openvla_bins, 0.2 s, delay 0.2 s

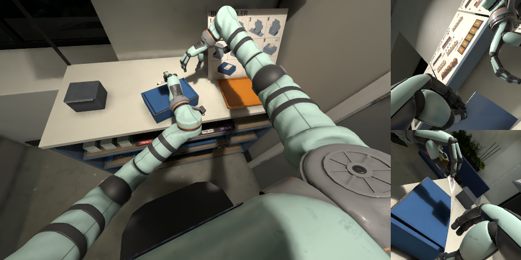R -19 -272 583, -22 52 83, -92 17 -35, 41, tips 13 13 104, 18 68 105, 3 66 105. L -100 -184 489, -45 -45 77, 13 82 56, 0, tips 13 -35 104, 18 -44 105, 4 -43 104. Base. Camera 508, 6 -49 -87

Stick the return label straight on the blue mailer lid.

128 128 128 128 128 128 127 128 126 128 128 128 128 128 128 128 128 128 128 128 128 128 1 128 128 128 128 128 128 128 128 128 128 128 128
